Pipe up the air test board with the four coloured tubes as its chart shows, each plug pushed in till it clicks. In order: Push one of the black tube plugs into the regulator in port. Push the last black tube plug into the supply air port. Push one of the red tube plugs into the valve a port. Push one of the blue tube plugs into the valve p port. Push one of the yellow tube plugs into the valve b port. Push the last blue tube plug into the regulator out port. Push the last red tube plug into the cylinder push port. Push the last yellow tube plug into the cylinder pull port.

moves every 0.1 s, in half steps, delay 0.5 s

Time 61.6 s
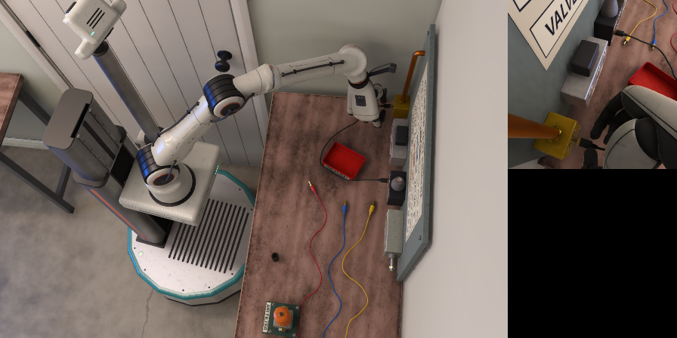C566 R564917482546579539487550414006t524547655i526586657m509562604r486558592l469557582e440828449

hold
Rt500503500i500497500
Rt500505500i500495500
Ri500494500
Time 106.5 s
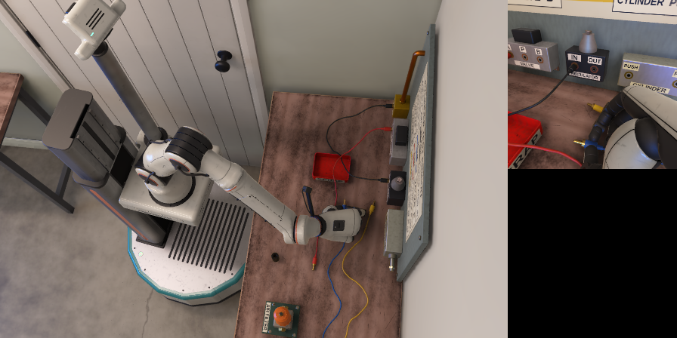C566 R526934397508586550599500484000t524551655i526578656m509561599r486557588l470556580e421812401

R501456527518514524500m500501496r499501497l500501497
R501462527515516526500
R503464530513518527500r499502498l500501498
R502468533511518528500m500502498r500502498l500501499
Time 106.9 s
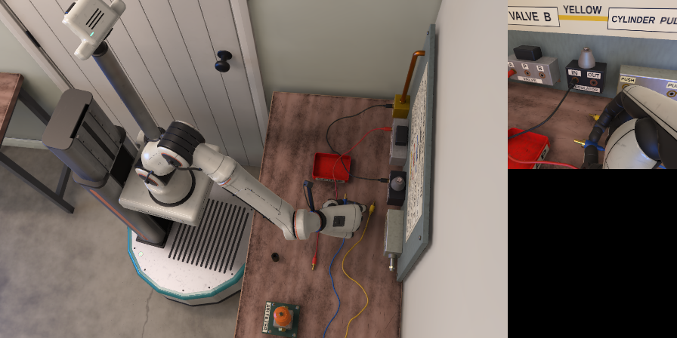C566 R527924400506582557597508478000t524551655i526578656m509561594r486557584l470557576e416809404

R502474533507520528500
R503476535504522528500r500502499
R504478537501522527500
R502482537498524526500
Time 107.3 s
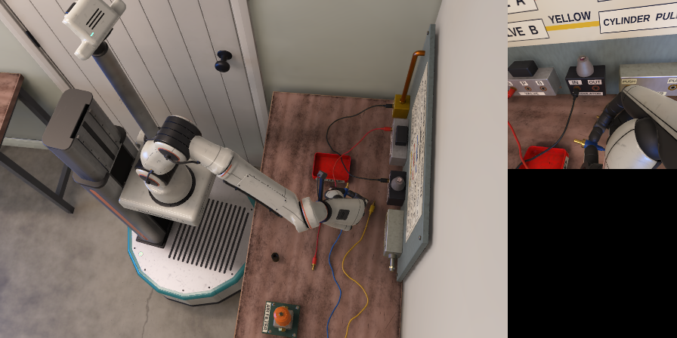C566 R527914408498574567589532467000t524551655i526578656m509563590r486559581l469559573e414807407

R503486539497524524500
R504488541495526523500
R504492541493526520500
R504494541489526517500
